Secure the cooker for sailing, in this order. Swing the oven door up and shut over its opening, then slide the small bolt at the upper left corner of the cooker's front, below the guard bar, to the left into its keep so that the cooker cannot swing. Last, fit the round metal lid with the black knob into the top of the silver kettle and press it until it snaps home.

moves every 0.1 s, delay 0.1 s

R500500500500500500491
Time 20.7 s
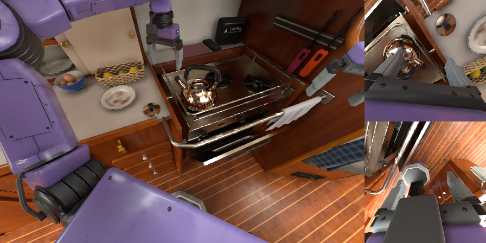C554 R605563315500600500592500462094e586509233 L484567364500600500408500538094e426519304

R498513498503497500500
R494534496509493499488
R490553495514489499500
R487561494517487499491
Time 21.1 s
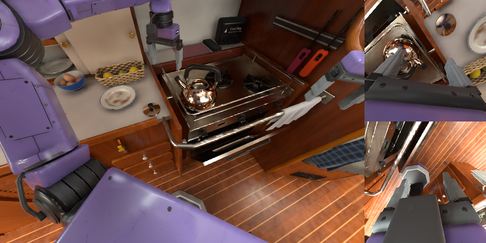C554 R605570314501600505594501466077e588509231 L484567364500600500408500538094e426519304

R486563494518486499500e520505469
R485563494518486499492e510502476
R484563494518486499500e502499485
R484562493518486499491e500499493
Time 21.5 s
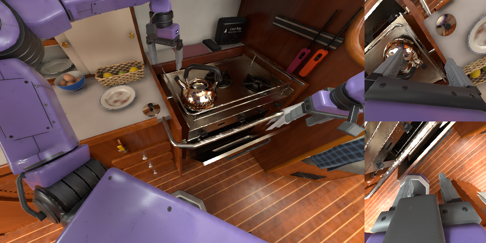C554 R600591313499597525598505483060e594510221 L484567365500600500408500538094e426519304

R484562493518487499500e503501501
R484562493518487499491e507505510
R482562494517487499500e510509519
R481562495517486499494
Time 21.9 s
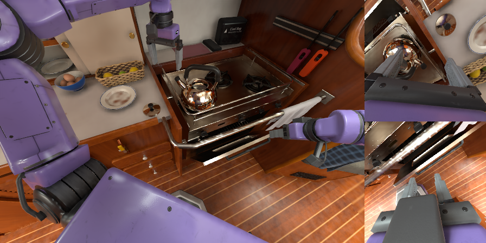C554 R594613311495590544600506499042e595511220 L484567365500600500408500538094e426519304

R478561496517486499500
R478560496517486499494e522529540
R477559496517487499500e528539542
R476559496517487499494e538554537
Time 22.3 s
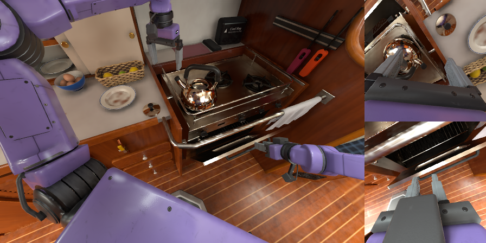C554 R587633309487579559599504517030e600516231 L484567365500600500408500538094e426519304

R474559496517487499500e541566533
R473559496517487498494e543578524
R472559497517487498500e540586516
R471558497517488498494e534591509
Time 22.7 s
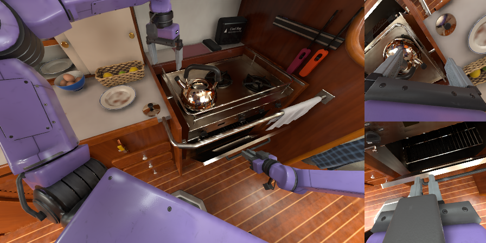C554 R577653309478567571595498532018e612536243 L484567365500600500408500538094e426519304

R471558498516488499500e521590509
R470558498516488499496e508585513
R470559497516487499500e495581516
R468558497516487498494e486576517
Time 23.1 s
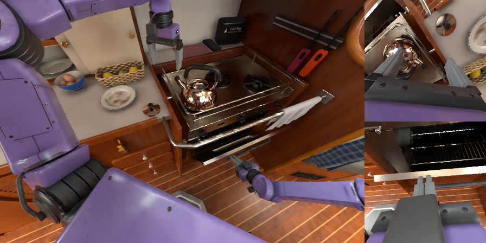C554 R567672309468553579589489543006e621566247 L484567365500600500408500538094e426519304

R468558496516487498500e478574516
R467558496516487498500e472573513
R473547496513489499500e474558508
R483528497e483535504
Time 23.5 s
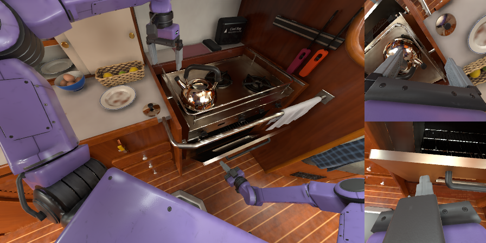C554 R557691308457538582582478553000e615591253 L484567365500600500408500538094e426519304

R494511498503497500500
hold
R500501499
hold
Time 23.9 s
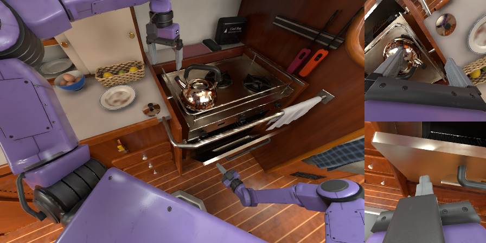C554 R554696307454534582580476555000e611600254 L484567365500600500408500538094e426519304

R497497506
R494492515
R489487525
R486484532
R485483536e490488517
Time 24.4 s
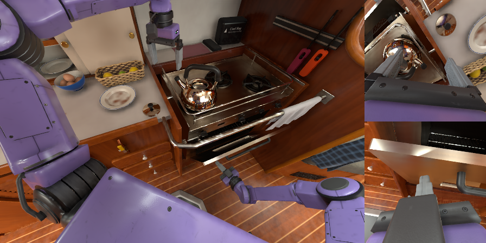C554 R552694311454534582580476555000e610598256 L484567365500600500408500538094e426519304

R484482539e488489518
R483483541e486489519
R483486541e485493517
R485489538e484496516 L500500500
